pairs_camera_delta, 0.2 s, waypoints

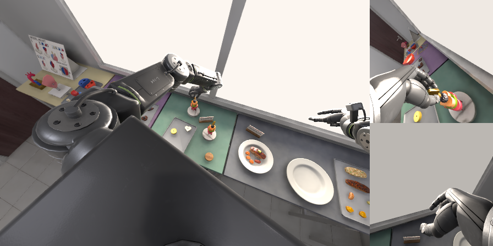R 485 -26 465, -26 -6 96, 88 -41 22, 21, tips 13 16 104, 13 63 105, 5 37 63, -9 34 55, -18 32 50. L 65 -170 815, 0 47 88, 93 33 -18, 10, tips 13 -28 105, 20 -51 105, 5 -50 105, -8 -34 55, -18 -33 50. Base. Head 37 62. Camera 819, 0 -47 -88

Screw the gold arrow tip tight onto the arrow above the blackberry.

R: position x=+0 y=+0 z=+0 rotation rx=+0.1 ry=-0.1 rz=+0.4 grip=+1 thumb thumb_x=+0 thumb_y=+0 thumb_z=+0 index index_x=+0 index_y=+0 index_z=+0 middle middle_x=+0 middle_y=+0 middle_z=+0 ring ring_x=+0 ring_y=+0 ring_z=+0 little little_x=+0 little_y=+0 little_z=+0 | L: position x=-1 y=+0 z=+0 rotation rx=+0.0 ry=-1.0 rz=-1.9 grip=-10 thumb thumb_x=+0 thumb_y=-5 thumb_z=+0 index index_x=+0 index_y=+6 index_z=+0 middle middle_x=+0 middle_y=+5 middle_z=+0 ring ring_x=+0 ring_y=+0 ring_z=+0 little little_x=+1 little_y=+0 little_z=-1 | base forward=+0 left=-1 turn_left=+0.0
